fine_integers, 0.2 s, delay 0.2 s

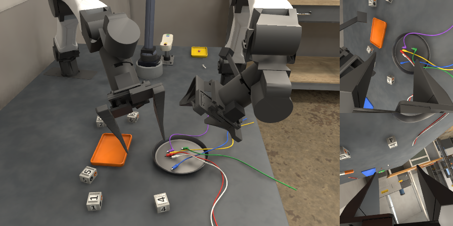R 507 136 108, 63 49 -60, -49 86 18, 75. L 399 226 124, -1 -67 -74, -18 73 -66, 75. Camera 897 274 464, -80 -17 -57, -21 98 -1
50683,13597,10798,-4809,22082,4795,7493,39860,22565,12376,2608,-28543,10932,7500

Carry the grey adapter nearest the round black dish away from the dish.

done
